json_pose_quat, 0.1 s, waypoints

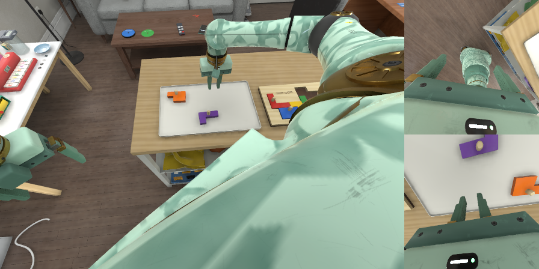R 452 -409 84, -1 1 -100, 53 85 0, 26. L 389 142 237, 0 0 -100, 0 -100 0, 110. Head -41 62. Camera 109 -43 590, 35 -31 -88, -66 -75 0
{"right": {"position": [0.452, -0.409, 0.084], "rotation": [0.006, -0.275, -0.961, -0.003], "gripper": 0.026}, "left": {"position": [0.389, 0.142, 0.237], "rotation": [0.001, -1.000, 0.000, 0.000], "gripper": 0.110}, "head": [-0.721, 1.083]}

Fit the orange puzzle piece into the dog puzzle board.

{"right": {"position": [0.517, -0.344, 0.083], "rotation": [0.002, -0.254, -0.967, -0.001]}, "left": {"position": [0.389, 0.142, 0.236], "rotation": [0.000, -1.000, -0.008, 0.000]}, "head": [-0.718, 1.083]}
